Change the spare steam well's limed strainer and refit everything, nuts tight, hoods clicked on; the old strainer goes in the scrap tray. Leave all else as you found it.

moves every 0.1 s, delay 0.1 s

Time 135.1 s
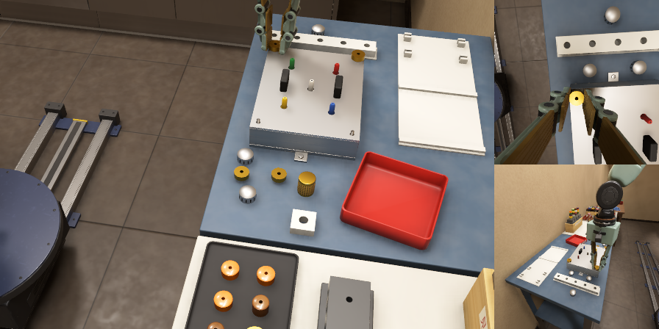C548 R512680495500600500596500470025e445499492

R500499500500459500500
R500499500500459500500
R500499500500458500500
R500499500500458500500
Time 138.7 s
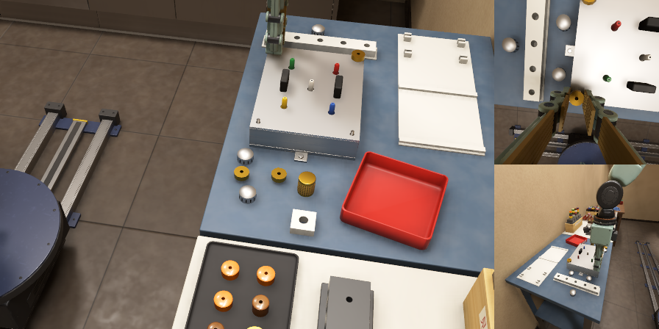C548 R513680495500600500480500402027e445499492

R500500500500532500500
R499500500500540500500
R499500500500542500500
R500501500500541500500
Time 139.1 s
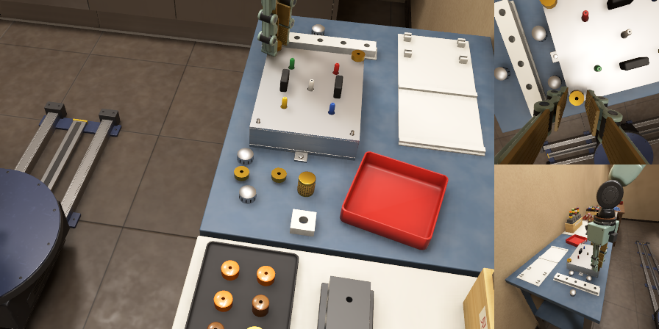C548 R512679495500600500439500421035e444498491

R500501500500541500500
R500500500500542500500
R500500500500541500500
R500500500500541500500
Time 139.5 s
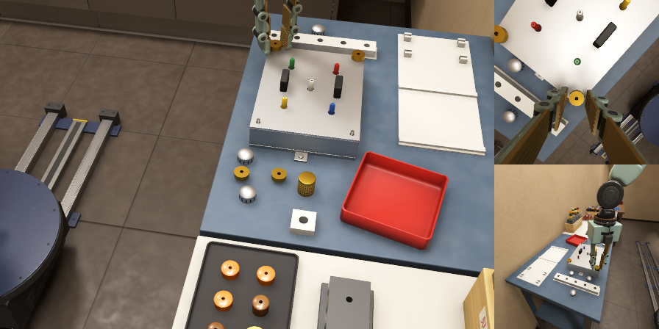C548 R512680495500600500405500470035e444498492

R500500500500541501500
R500500500500542501500
R500500500500541500500
R500500500500541500500
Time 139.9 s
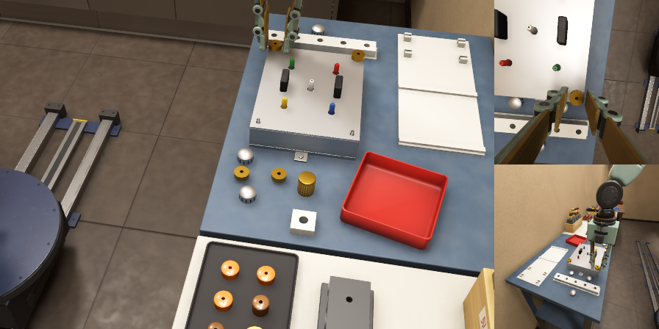C548 R513680495500600500404500530035e445499492

R500499500500541500500
R500500500500542500500
R500501500500542500500
R500500500500541500500
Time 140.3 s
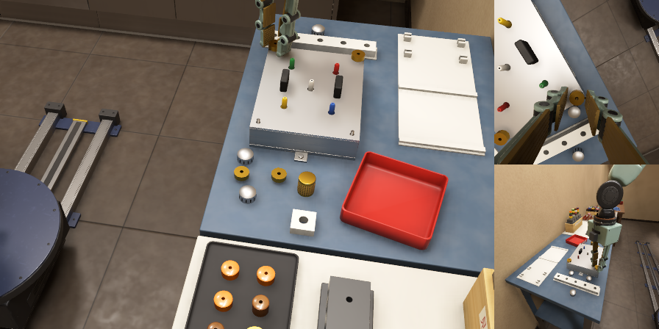C548 R512680495500600500438500579035e445498492

R500500500500541500500
R500500500500541500500
R500500500500541500500
R500500500500541500500
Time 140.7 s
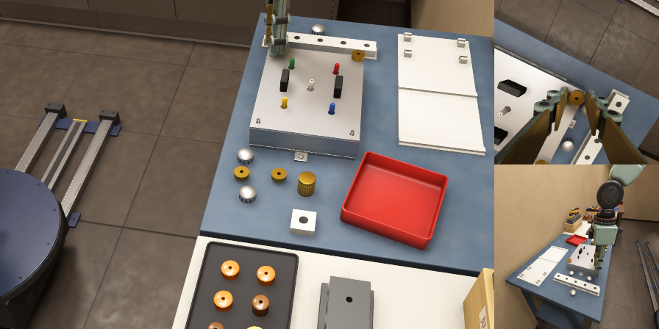C548 R513680495500600500494500600035e444498492

R500500500500542500500
R500500500500541500500
R500500500500541500500
R500500500500541500500
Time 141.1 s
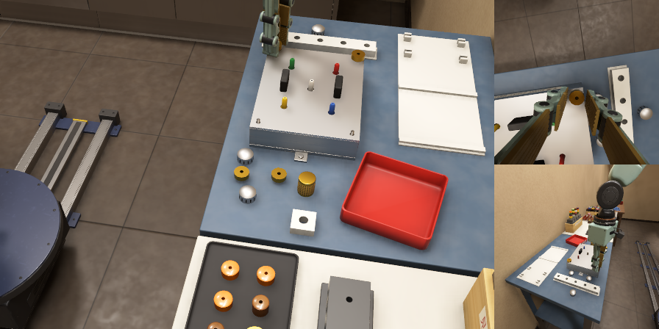C548 R512680495500600500558500582035e444498492

R500500500500541500500
R500500500500541500500
R500500500500541500500
R500500500500541500500
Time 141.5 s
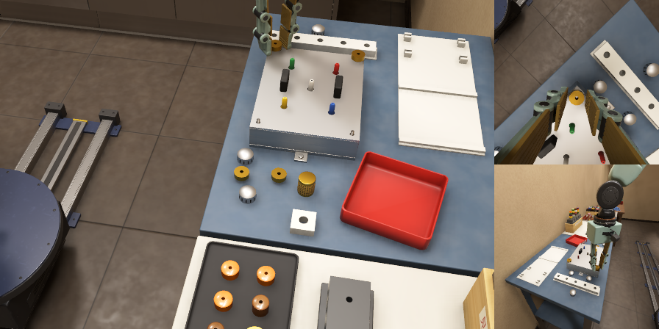C548 R512679495500600500594500534035e445498492

R500500500500541500500
R500500500500542500500
R500500500500541500500
R500500500500541500500
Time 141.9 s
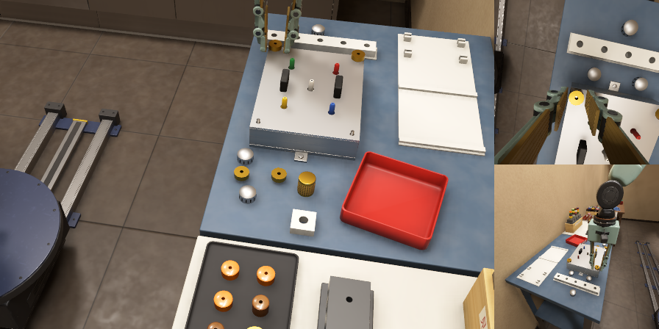C548 R513680495500600500598500482035e445498492

R500500500500541500500
R500500500500541500500
R500500500500541500479
R500499500500531500500
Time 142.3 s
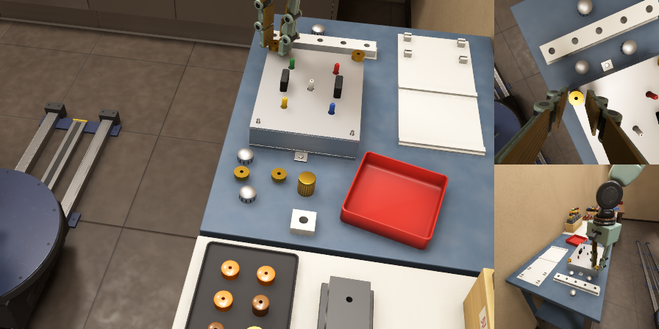C548 R513680495500600500571500429035e445499492

R500500500500514500500
R500501500500503500500
hold
hold
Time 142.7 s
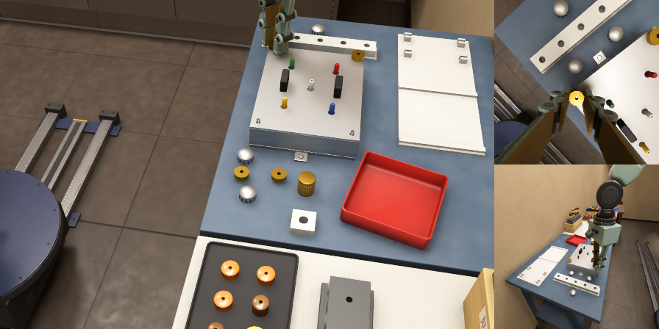C548 R512679495500600500555500416025e445499492

hold
hold
R500501500500483500500
R500500500500467500500
R500500500500459500500
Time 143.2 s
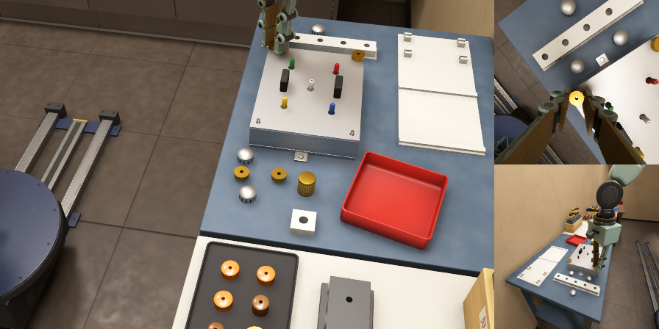C548 R512679495500600500567500426025e445499492

R500500500500458500500
R500500500500458500500
R500500500500458500500
R500500500500459500500
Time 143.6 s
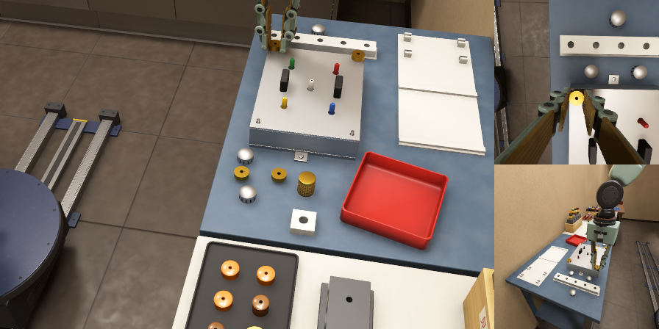C548 R512679495500600500598500478025e444498492

R500500500500459500500
R500500500500459500500
R500500500500459500500
R500500500500459500500
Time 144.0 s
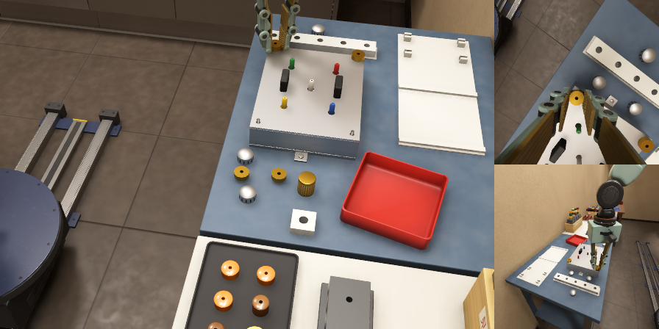C548 R512679495500600500593500537025e444498492

R500500500500459500500
R500500500500459500500
R500500500500459500500
R500500500500458500500
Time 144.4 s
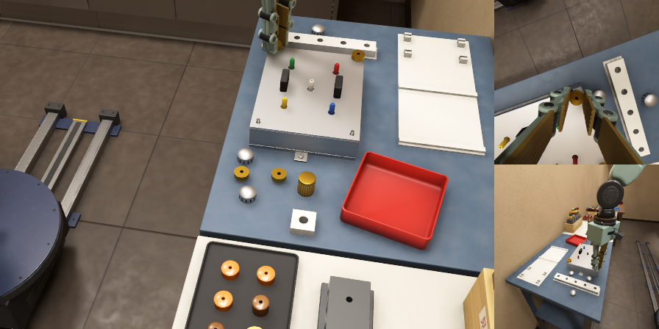C548 R512679495500600500556500583025e444498492

R500500500500458500500
R500499500500459500500
R500499500500459500500
R500499500500459500500
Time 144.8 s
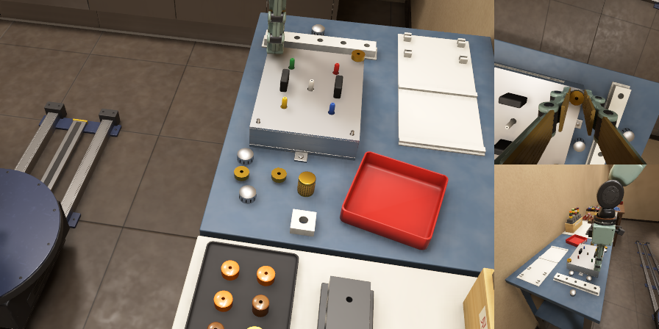C548 R512679495500600500498500600025e444498492

R500499500500459500500
R500499500500459500500
R500499500500459500500
R500499500500458500500
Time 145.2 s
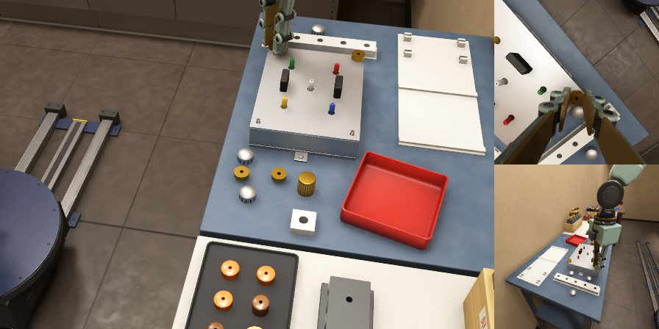C548 R512679495500600500442500581025e444498492

R500499500500459500500
R500499500500459500500
R500499500500459500500
R500499500500458500500
